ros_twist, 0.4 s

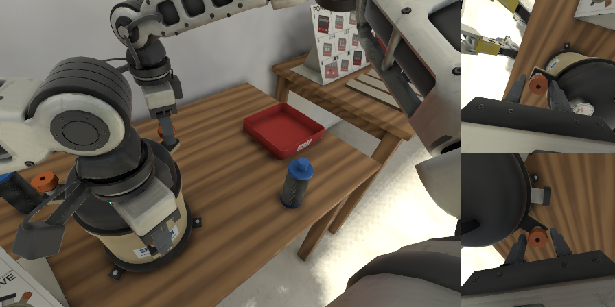R 511 -102 199, 0 0 -100, 100 -9 0, 48. L 299 -13 199, 0 1 -100, 94 33 0, 48. Base. Camera 111 -39 508, 62 -34 -70, -48 -88 0

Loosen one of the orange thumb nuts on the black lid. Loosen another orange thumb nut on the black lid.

right_twist: {linear: {x: -0.001, y: 0.000, z: 0.001}, angular: {x: 0.01, y: -0.01, z: -0.02}}
right_gripper: {position: 0.008}
left_twist: {linear: {x: 0.000, y: 0.000, z: 0.000}, angular: {x: 0.00, y: 0.00, z: -0.02}}
left_gripper: {position: 0.008}
cmd_vel: {linear: {x: 0.000, y: 0.000}, angular: {z: 0.000}}
